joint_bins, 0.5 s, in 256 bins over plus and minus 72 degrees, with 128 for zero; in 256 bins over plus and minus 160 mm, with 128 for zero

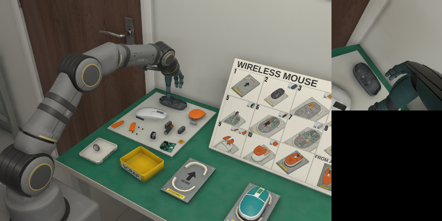R joints -2 46 -10 63 22 38 -24, 676 -5 100, -1 0 -100, 99 14 -1, 69, tips 13 -1 105, 18 81 106, 3 81 105. Torso joints 471. Base. Camera -257 -627 756, 68 48 -55, 56 -83 -2

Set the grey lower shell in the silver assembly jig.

122 147 119 102 124 134 151 226 128 128 128 128 128 128 128 128 128 128 128 128 128
